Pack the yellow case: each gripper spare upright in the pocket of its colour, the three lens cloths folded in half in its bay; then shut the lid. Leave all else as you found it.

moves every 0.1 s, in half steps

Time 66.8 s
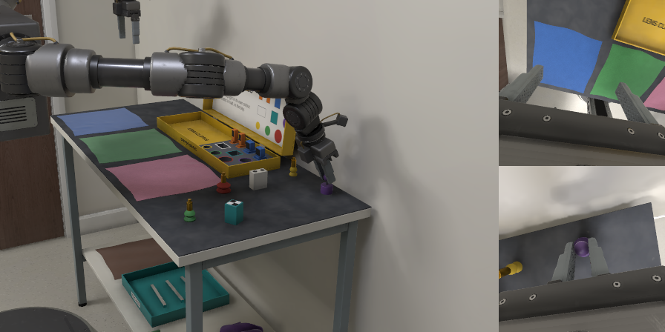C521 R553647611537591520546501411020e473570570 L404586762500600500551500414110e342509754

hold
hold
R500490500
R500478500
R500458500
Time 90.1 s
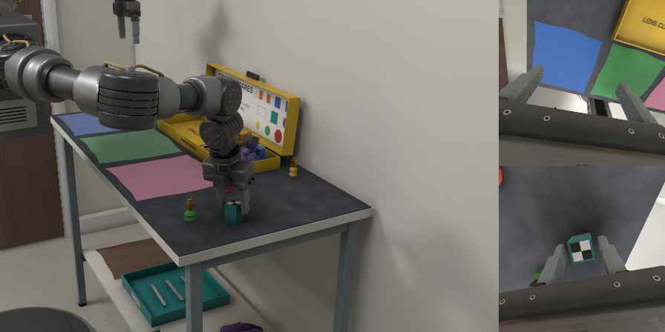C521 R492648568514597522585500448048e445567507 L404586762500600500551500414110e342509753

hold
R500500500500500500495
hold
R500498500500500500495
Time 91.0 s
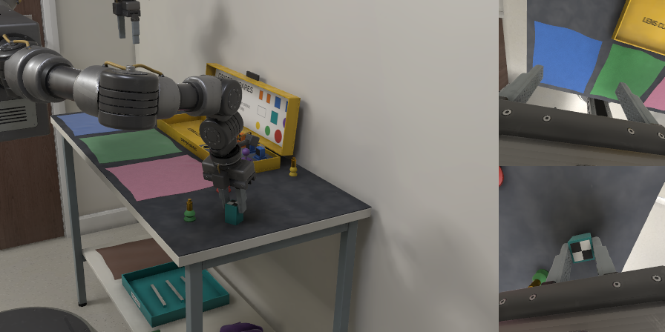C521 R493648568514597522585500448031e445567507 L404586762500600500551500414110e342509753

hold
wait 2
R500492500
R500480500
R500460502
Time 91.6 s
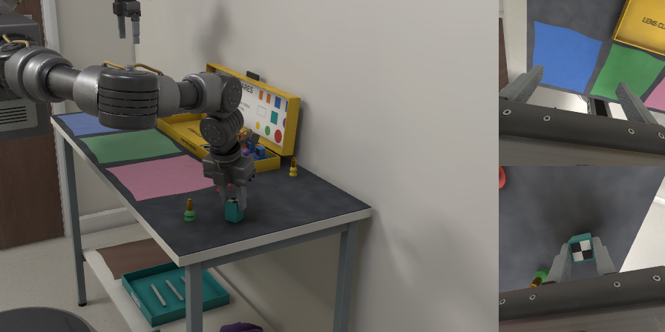C521 R493645568514597522585500448031e445567507 L404586762500600500551500414110e342509753

R500444502
R500436506
R499438514500502502500e507474510
R500454534500506502500
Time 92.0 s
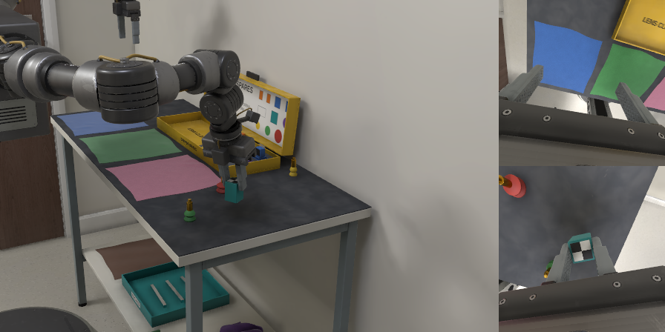C521 R493633570514597522585500447031e445563507 L404586762500600500551500414110e342509753

R501470554500508500500
R501484576500510500500
R500494590500514500500
R500498596500514500500
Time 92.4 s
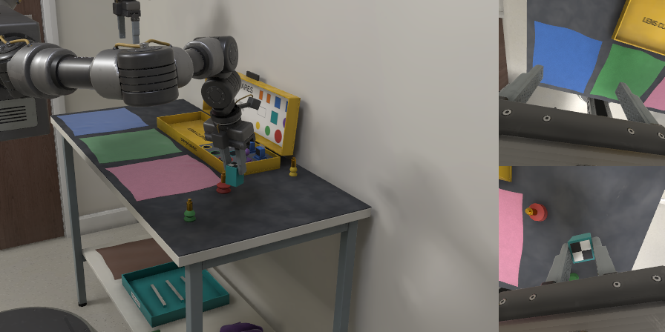C521 R493630586515597521580500440031e453558517 L404586762500600500551500414110e342509754

R498498596500514500500
R498498596500514500500e545474581
R498500598500516500500
R500498596500516500500
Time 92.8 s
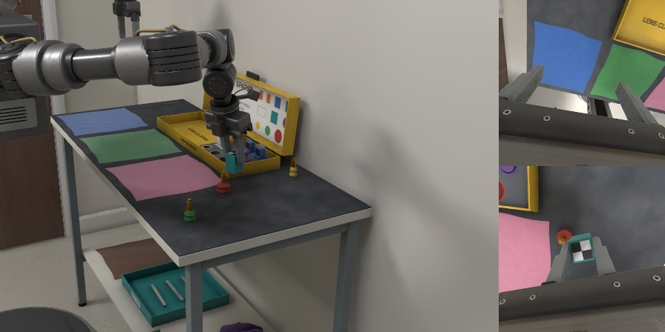C521 R493630603517597519574500433031e463554534 L404586762500600500551500414110e341509753

R500498596502514500500
R500498596502514500500
R500498596500514500500
R498498594500514500500e520486599
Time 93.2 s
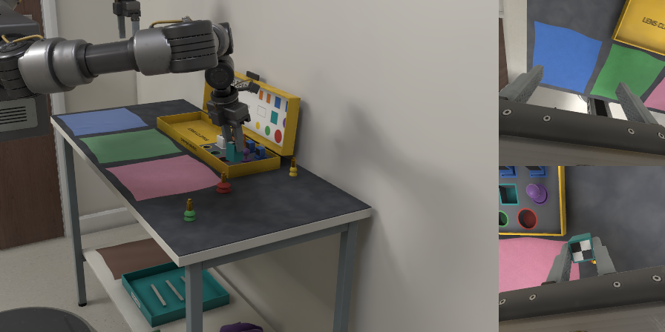C521 R493630625519597517566500425031e469552553 L404586762500600500551500414110e342509753

R498498596500516498500e514484599
R498498596500516498500
R500498596500514500500
R500498594502514500500
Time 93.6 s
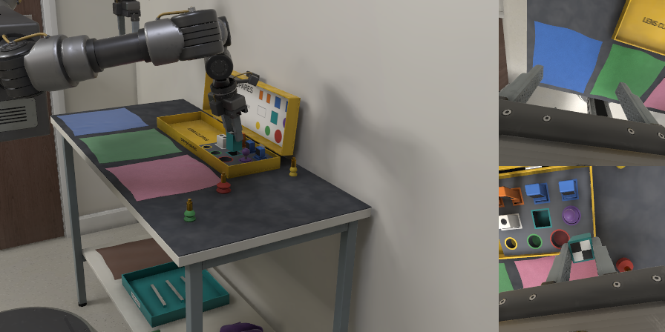C521 R493630642520597515558500419031e471550574 L404586762500600500551500414110e342509753

R500498594502514500500
R498500590500514500500
R499506582500512500500
R500516564500510498500
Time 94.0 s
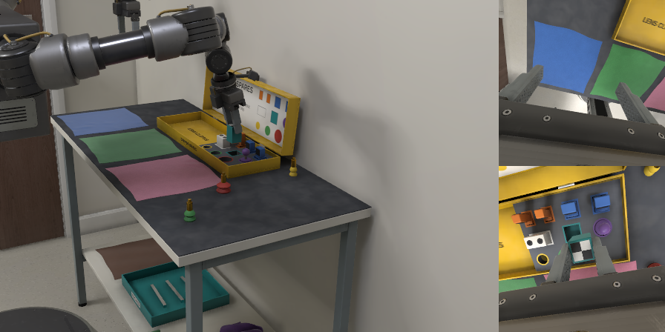C521 R493631662521597513550500413031e470551593 L404586762500600500551500414110e342509753

R501526544500506498500
R501536522e496518528
R502538508e499516514
R502530502502500500500
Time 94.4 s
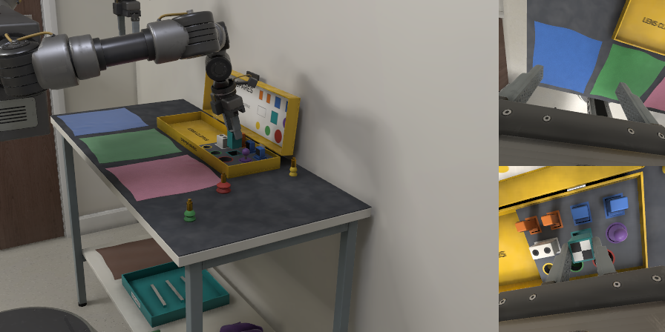C521 R493637667522597512548500412031e469554601 L404586762500600500551500414110e342509754

R500520502
hold
R500502500
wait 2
R500502500
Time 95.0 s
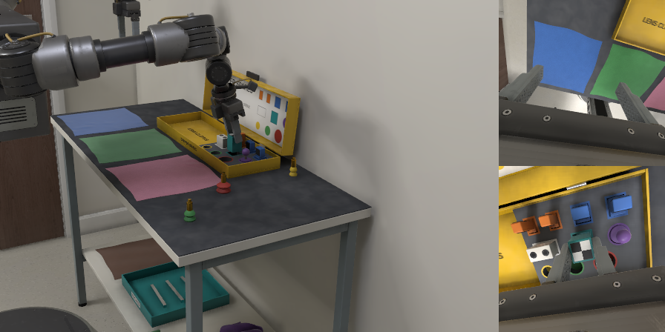C521 R493640667522597513548501412031e469556601 L404586762500600500551500414110e341509753

R502504500
R502510500498500498500
R500514500
R500516500
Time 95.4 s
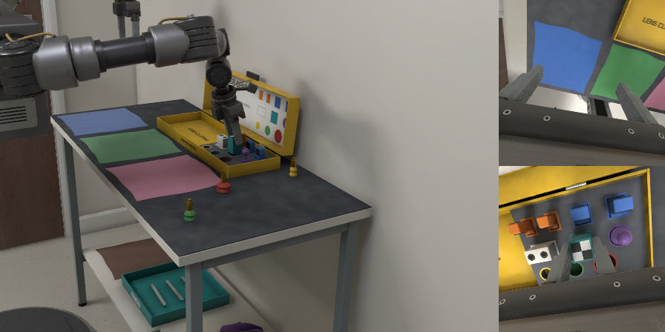C521 R493641667523597512548499412031e469557602 L404586762500600500551500414110e341509753

R500516500
R500516498
R500516498
R500512500
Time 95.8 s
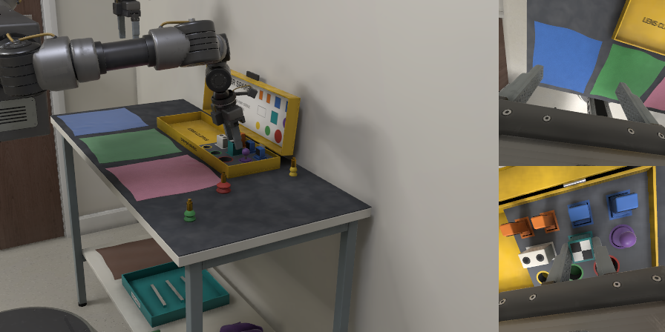C521 R493645667523597512548500412031e469559602 L404586762500600500551500414110e341509753

R500510500
hold
hold
hold
R500500500500500500511
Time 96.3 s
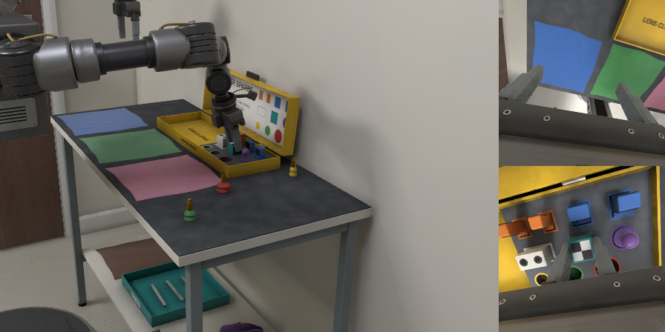C521 R493646667523597512548500412031e469560602 L404586762500600500551500414110e341509753

hold
hold
hold
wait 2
R498492500
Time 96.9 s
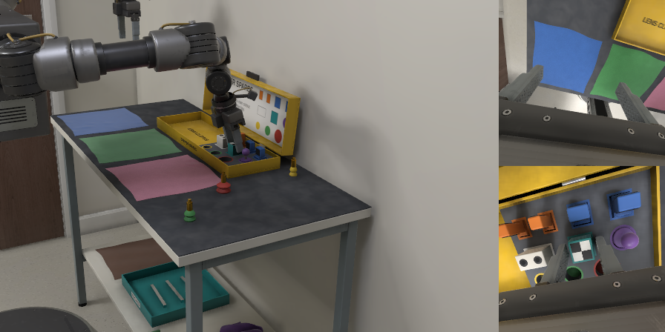C521 R493646667523597512548499412042e469560602 L404586762500600500551500414110e341509753

R498482500
R500468500
R502458498500500500497
R509454491502498498500
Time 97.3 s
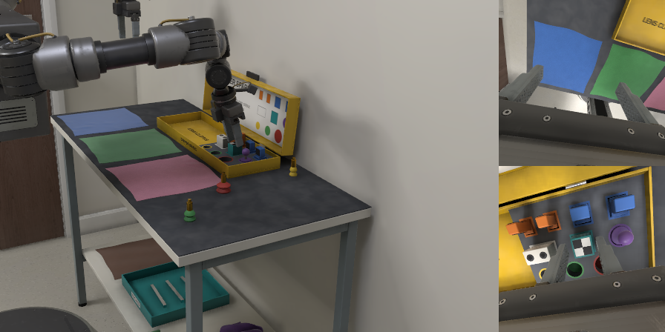C521 R493642667523597512548500412042e469557601 L404586762500600500551500414110e341509753

R517458481504496496500
R534472466506492492500
R551486453509486489496e514492429
R560496442509484487500e513496413
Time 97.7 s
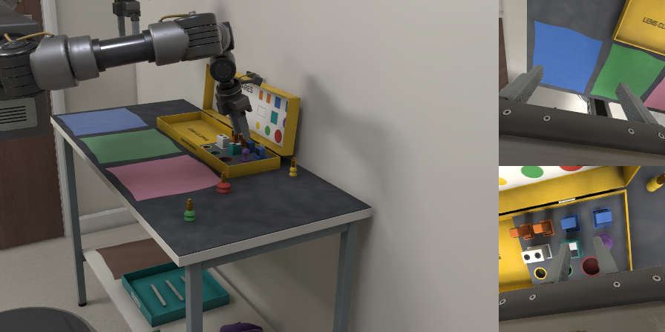C521 R500635661527595517553501415035e471554591 L404586762500600500551500414110e341509754

R566500436511482485500
R566502434511482485500
R568502436511482485500
R572502444511484487500
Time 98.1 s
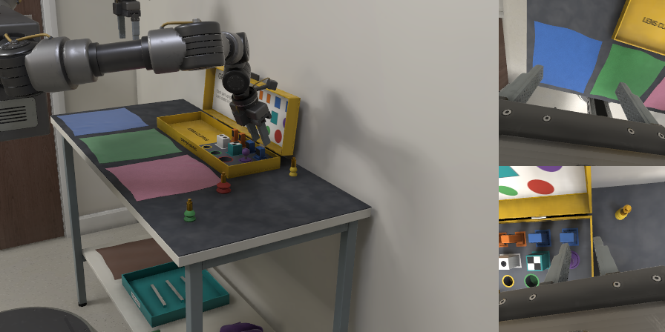C521 R513635648534590528563500422035e473556572 L404586762500600500551500414110e341509754

R575506455509488491500
R576508467504492494500e499512478
R573508480502496496500e502508506
R557506491e501508512
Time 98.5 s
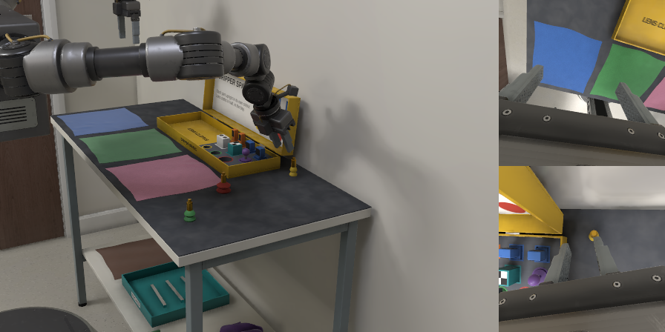C521 R528636641536587534568500427035e473559566 L404586762500600500551500414110e341509753

R536504496e501506512
R518502497
hold
hold
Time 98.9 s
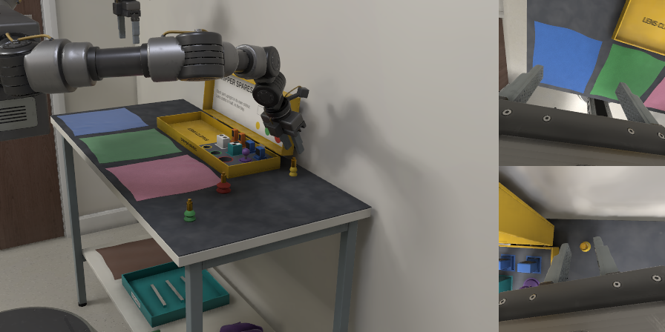C521 R533637640536587534568500427035e473560568 L404586762500600500551500414110e341509754

hold
R500506502
R502516502
R502528502
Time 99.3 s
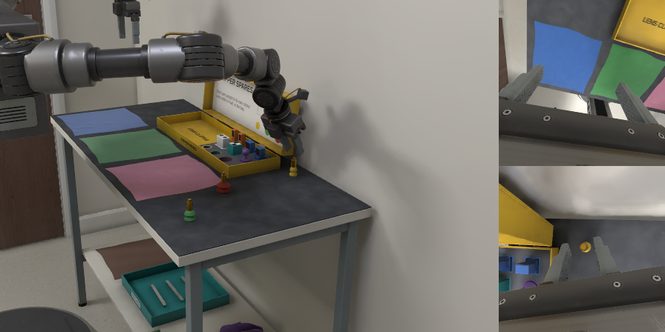C521 R534639640537587534568500427035e473561569 L404586762500600500551500414110e342509754

R502534502
R502538502
R502534500
R500526500
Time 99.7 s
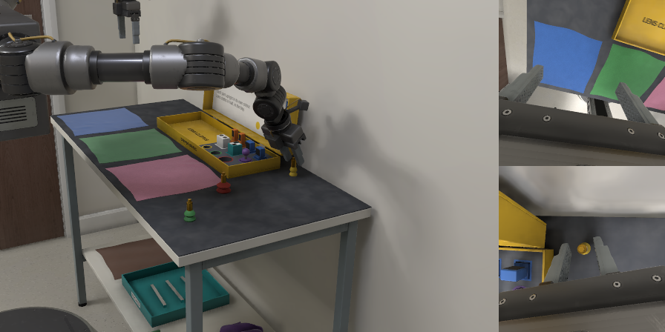C521 R534646641536587534568500427035e473566570 L404586762500600500551500414110e341509754

R500516500
hold
hold
R498500500
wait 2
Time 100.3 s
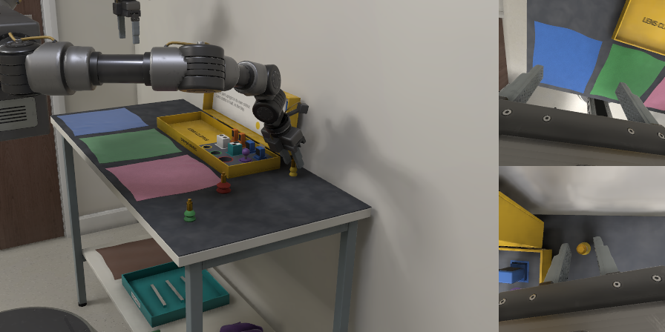C521 R534648641537587534568500427035e473567570 L404586762500600500551500414110e341509754

R500500500500500500495
hold
hold
R500500500500500500495
hold
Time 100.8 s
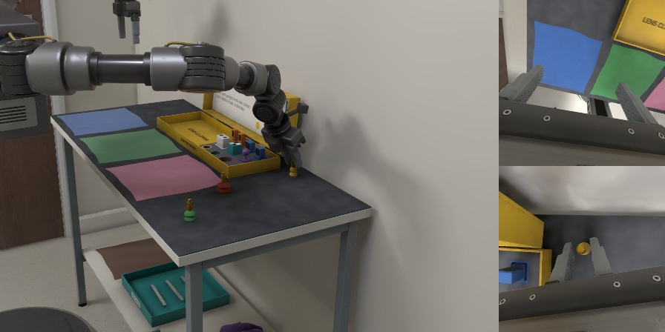C521 R534648641537587534568500427025e473567570 L404586762500600500551500414110e341509754

R500500500500500500495
hold
R500500500500500500495
hold
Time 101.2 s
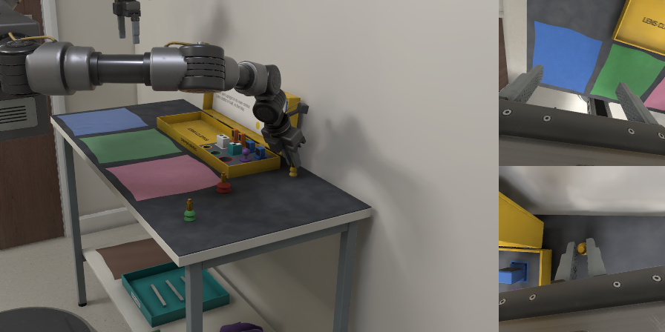C521 R534648641537587534568500427015e473567570 L404586762500600500551500414110e341509754

R498498500500500500495
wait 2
R500500500
R500500500500500500496
hold
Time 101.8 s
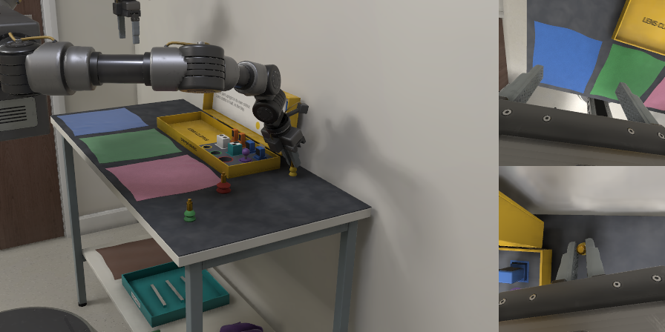C521 R534648641537587534568500427013e473567570 L404586762500600500551500414110e341509754

hold
R500490500
R500480500
R500462500
R498448500e498468496
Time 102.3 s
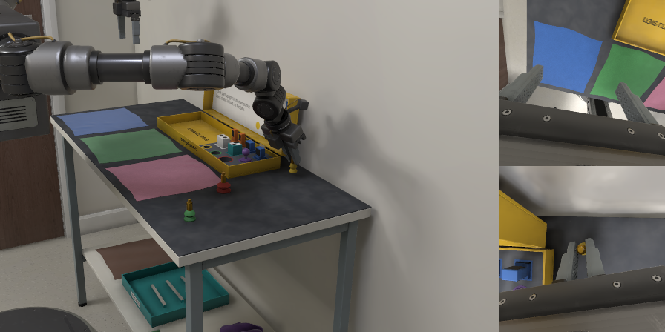C521 R534645641537587534568500427013e473565570 L404586762500600500551500414110e341509754

R496438500e496458494
R490438499
R472450502
R453464509
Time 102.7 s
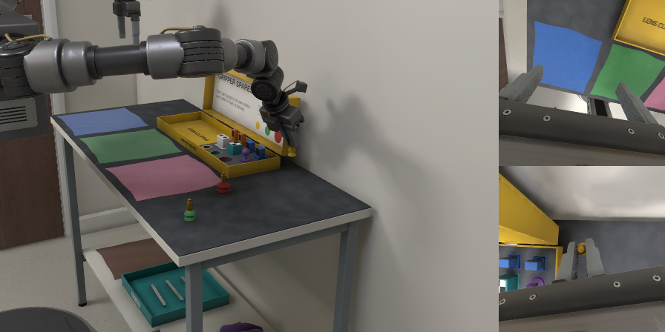C521 R531632641537587534568500427013e473557568 L404586762500600500551500414110e341509753

R433480516
R419490521500498500500
R416496531e498488498
R419498541502496500500e499486514
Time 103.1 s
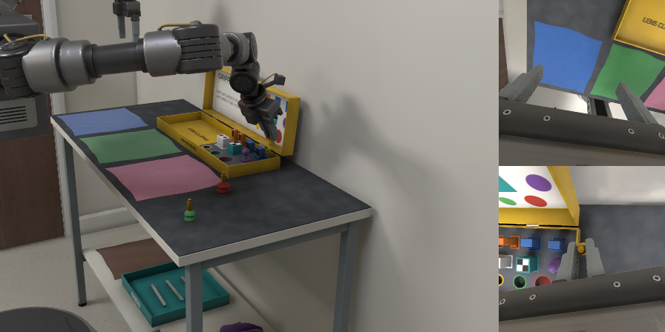C521 R516630645537586534568500427013e472555565 L404586762500600500551500414110e342509754

R423498553
R424500557500496502500
R426500560500496500500
R426500558500496500500
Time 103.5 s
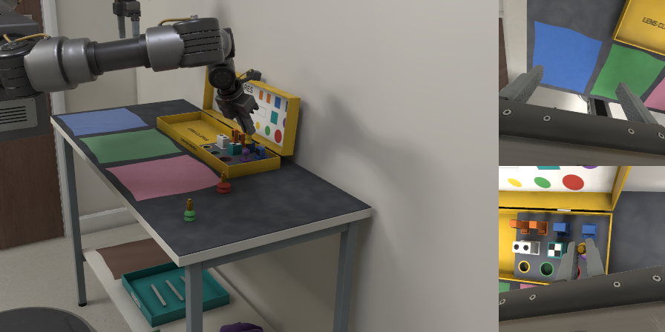C521 R501629657536586536570500429013e472553573 L404586762500600500551500414110e342509753

R426500558500494500500
R426500558e494486566
R426500560500496500500
R426500558500496500500
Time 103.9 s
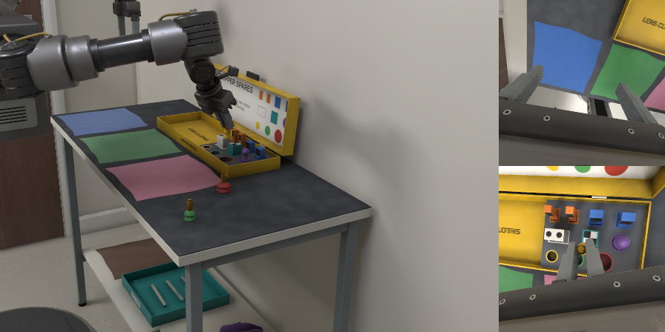C521 R486630668535586537572500431013e471551585 L404586762500600500551500414110e342509753

R433502554500496500500
R439506548500496502500
R456518537
R472528526500498500500
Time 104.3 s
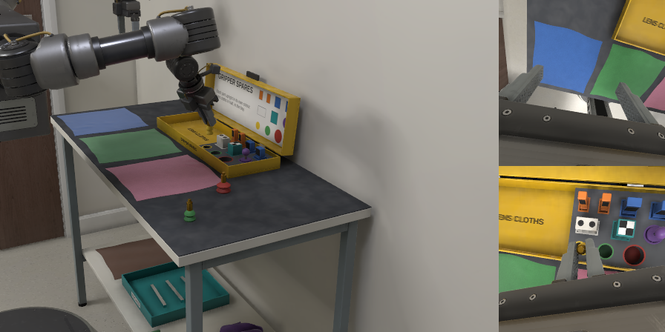C521 R474631678533587537574501433013e469552597 L404586762500600500551500414110e342509753

R489536513
R500536506e501522510
R502530502e502518504
R502518502e500508506
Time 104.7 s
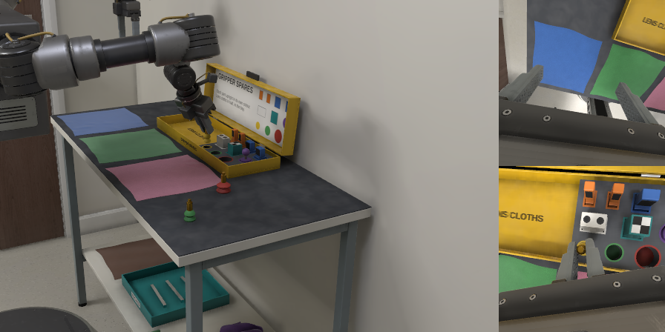C521 R473637680534586537574500433013e469556601 L404586762500600500551500414110e342509754

R500510502
hold
hold
hold
R498502498
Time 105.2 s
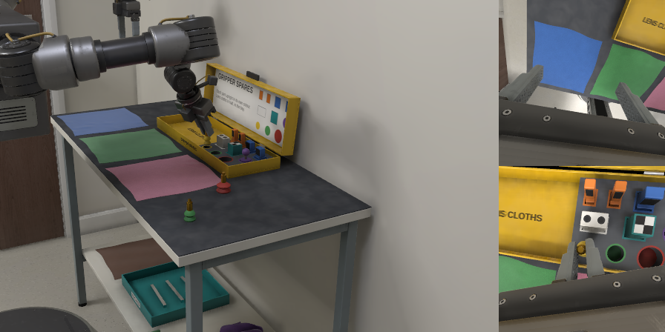C521 R473639681534586538574500433013e469557601 L404586762500600500551500414110e342509754

R498506498
R496510500
R498514500
R498516500
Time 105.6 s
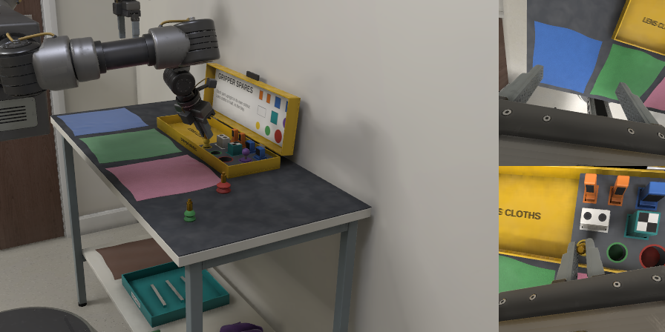C521 R472642681534586538574500433013e469558601 L404586762500600500551500414110e342509754

R500516500
R500516500
R498518498
R498514498
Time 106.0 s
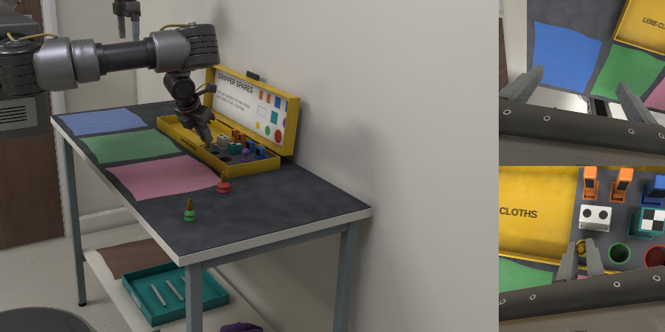C521 R472645681534586538574500433013e469561601 L404586762500600500551500414110e341509754

R498508498
R498504498
hold
hold
hold
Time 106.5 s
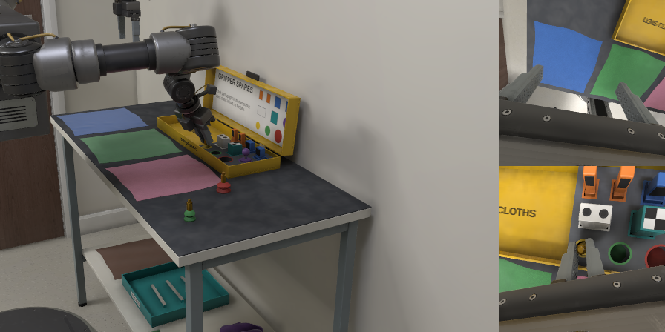C521 R472646681534586538574500433013e470562602 L404586762500600500551500414110e342509754

R498500498498500502512
hold
hold
hold
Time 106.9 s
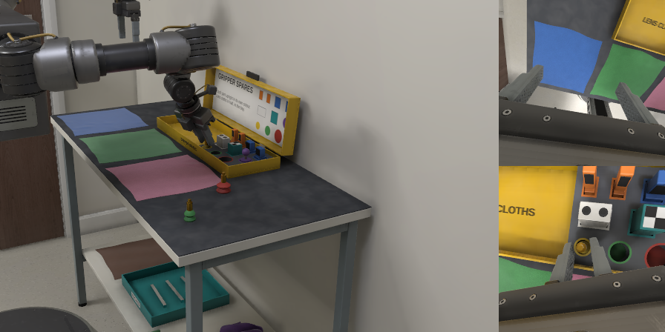C521 R472646680533587537574500433025e469562602 L404586762500600500551500414110e342509754

hold
hold
hold
R500492500
R502482500500500498500
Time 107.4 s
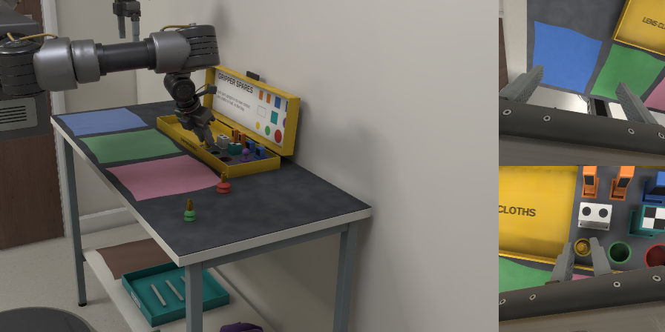C521 R472645680533587537574500433025e469562602 L404586762500600500551500414110e342509754

R502466502
R500456500
R499454490
R499458476e502464474
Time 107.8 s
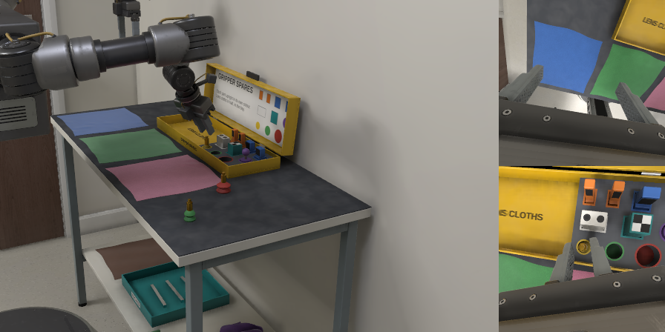C521 R472638680534586537574500433025e469557601 L404586762500600500551500414110e342509754

R499470454500498502500e507470454
R496484432498496504503
R495496416496496504500
R496502408494496504500
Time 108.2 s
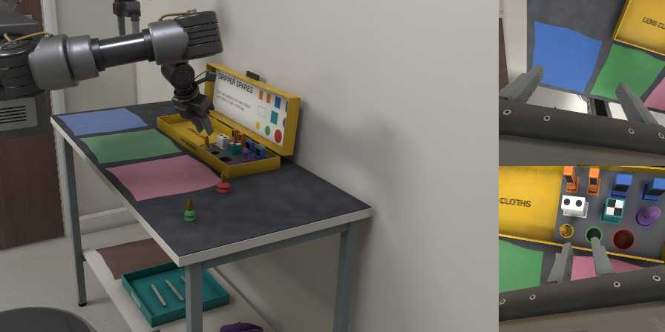C521 R472634665531588537576500435028e471552589 L404586762500600500551500414110e342509754

R496504406494496504500
R496502404494496504500
R494502403494496504500e500496410
R494504403494496506500e496498408
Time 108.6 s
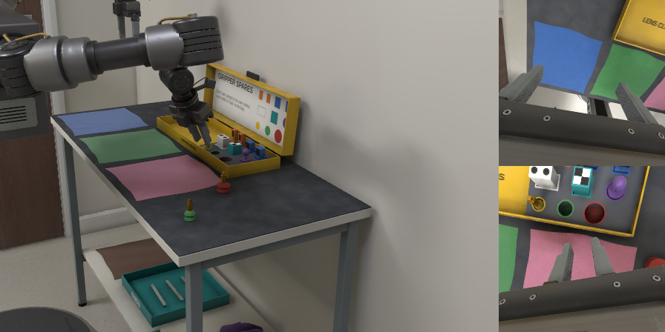C521 R471634648529589534577499437028e472552571 L404586762500600500551500414110e342509754

R494504403494496506503e490498407
R496504404494496504500
R496504406494496504500
R496502406494496506500
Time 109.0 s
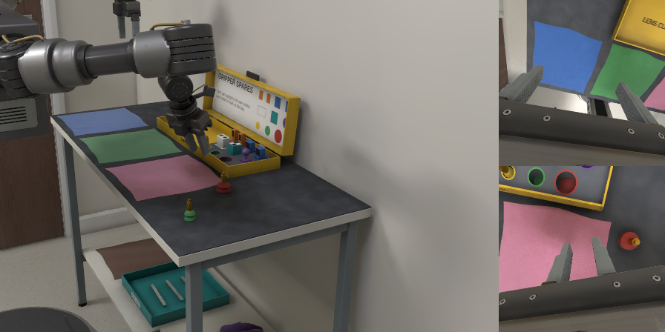C521 R469635626524592531580499439031e469553551 L404586762500600500551500414110e341509753

R496502404494496506500
R494502403494496504500
R494504403494496504500
R496504404494496504503
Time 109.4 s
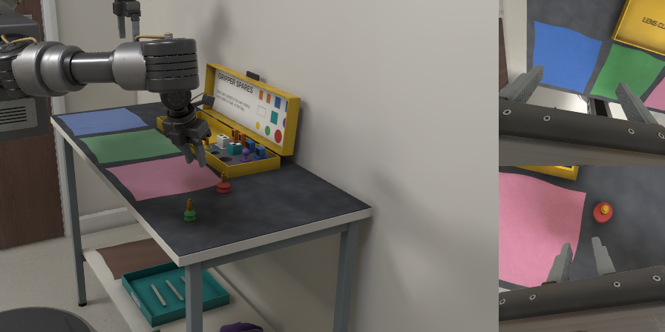C521 R468636606521594528581499442031e462557531 L404586762500600500551500414110e341509753

R496502404494496504500
R496502404494496504500
R494502403494496506500
R494504405494496506500
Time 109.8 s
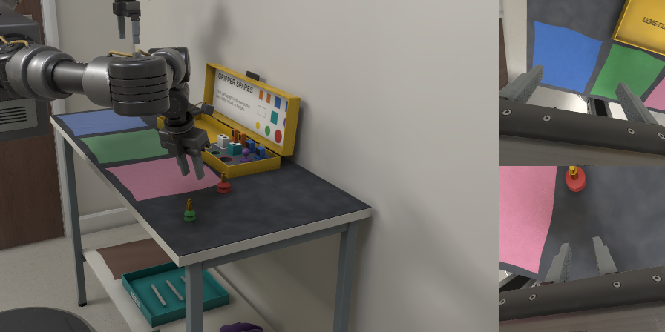C521 R468636589518595525583500444034e450562512 L404586762500600500551500414110e341509753

R496504410494496504500
R497502418496496504500
R498500438496496502500
R496502460
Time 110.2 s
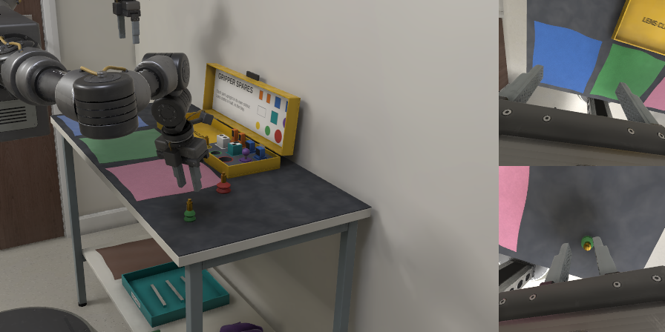C521 R467637572515596523585500447034e437567500 L404586762500600500551500414110e342509753

R497502482
hold
hold
R502506500498500502500
